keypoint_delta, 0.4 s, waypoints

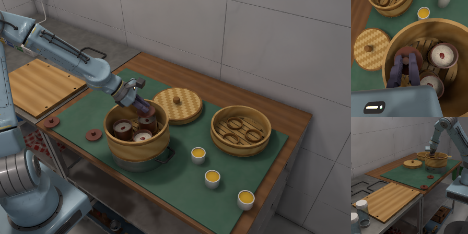R -122 679 782, 71 70 -6, -9 1 -100, 14. Camera 865, -2 68 73, 100 3 0

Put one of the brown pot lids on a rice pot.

R501528500498500493499500507
